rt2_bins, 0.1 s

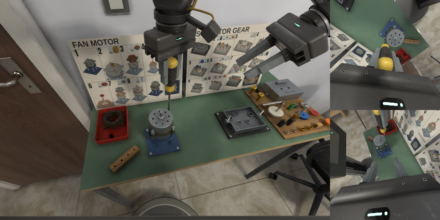R 427 -200 315, 0 71 -71, 100 0 0, 46. L 437 -14 280, 0 0 -100, -64 77 0, 29. Base. Head 0 50. Camera 128 0 509, 64 0 -77, 0 -100 0

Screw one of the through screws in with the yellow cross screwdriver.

0 128 128 128 128 128 128 149 128 128 128 128 128 174 255 128 128 128 128 128
